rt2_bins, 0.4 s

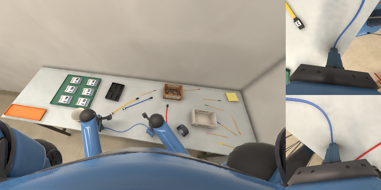R 281 -63 812, 0 0 -100, 79 -61 0, 0. L 301 285 812, 0 0 -100, -99 -12 0, 0. Base. Camera 97 1 1596, 51 1 -86, 2 -100 0

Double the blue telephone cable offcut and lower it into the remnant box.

0 129 134 168 133 112 168 254 128 120 168 121 111 92 254 128 128 128
